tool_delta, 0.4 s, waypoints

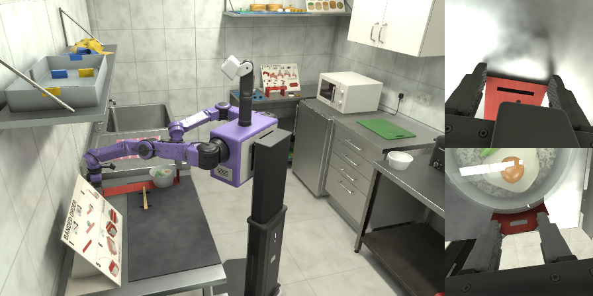R -236 874 1553, 1 100 0, -31 0 95, 47. L -642 970 1420, 0 100 0, -31 0 95, 79. Base. Camera 986, 0 44 90, 100 -1 0

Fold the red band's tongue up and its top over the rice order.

R502500499500501500509 L500500500500500500497 B500500500
